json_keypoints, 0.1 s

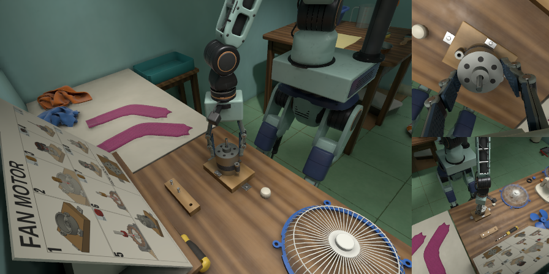R 434 -3 862, 0 1 -100, 71 -71 0, 71. Base. Camera 789 385 1338, -46 -63 -63, -76 65 -10
{"arm": {"points": [434.0, -4.2, 982.0, 402.2, 28.6, 862.1, 466.4, -35.5, 861.9]}, "base": [0.0, 0.0, 0.000]}

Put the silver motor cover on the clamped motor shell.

{"arm": {"points": [434.0, -4.1, 982.0, 397.5, 33.2, 862.1, 471.1, -40.2, 861.9]}}
